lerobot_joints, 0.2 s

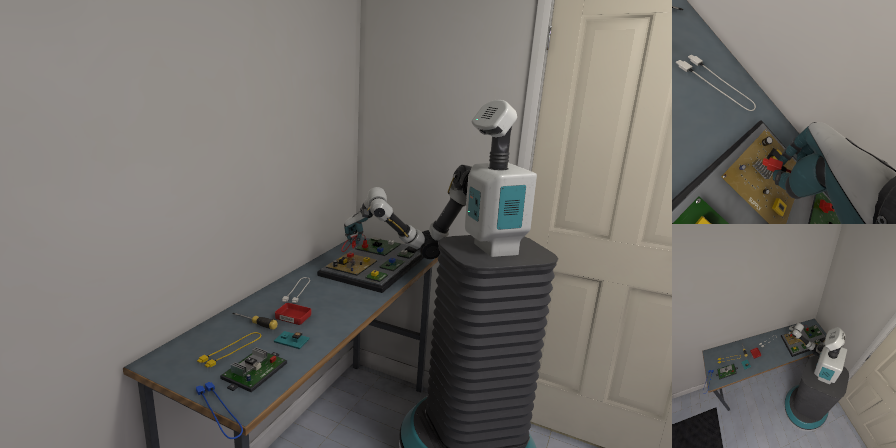R joints 15 17 121 -6 -108 27, 427 -350 172, -10 -7 -99, 85 -53 -5, 1, tips 15 36 124, 16 58 125, 7 45 62, -10 43 56, -22 41 51. Torso joints 375. Base. Camera 864 1556 888, -17 -93 -31, -98 18 1
{"j1.pos": 14.5, "j2.pos": 17.0, "j3.pos": 121.3, "j4.pos": -5.6, "j5.pos": -107.8, "j6.pos": 26.6, "grip.pos": 1, "thumb_x.pos": 15.2, "thumb_y.pos": 35.9, "thumb_z.pos": 124.1, "index_x.pos": 15.8, "index_y.pos": 58.3, "index_z.pos": 125.3, "middle_x.pos": 7.0, "middle_y.pos": 44.7, "middle_z.pos": 62.5, "ring_x.pos": -9.7, "ring_y.pos": 43.1, "ring_z.pos": 55.9, "little_x.pos": -22.0, "little_y.pos": 41.4, "little_z.pos": 51.0, "t1.pos": 374.8, "forward.pos": 0.0, "left.pos": 0.0, "turn_left.pos": 0.0}

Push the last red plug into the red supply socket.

{"j1.pos": 14.8, "j2.pos": 16.5, "j3.pos": 121.0, "j4.pos": -6.1, "j5.pos": -107.8, "j6.pos": 26.3, "grip.pos": 0, "thumb_x.pos": 16.5, "thumb_y.pos": 44.1, "thumb_z.pos": 121.7, "index_x.pos": 16.7, "index_y.pos": 49.3, "index_z.pos": 122.6, "middle_x.pos": 6.9, "middle_y.pos": 44.7, "middle_z.pos": 62.4, "ring_x.pos": -10.2, "ring_y.pos": 43.0, "ring_z.pos": 56.1, "little_x.pos": -21.7, "little_y.pos": 41.4, "little_z.pos": 51.1, "t1.pos": 374.7, "forward.pos": -0.6, "left.pos": -1.9, "turn_left.pos": -0.1}
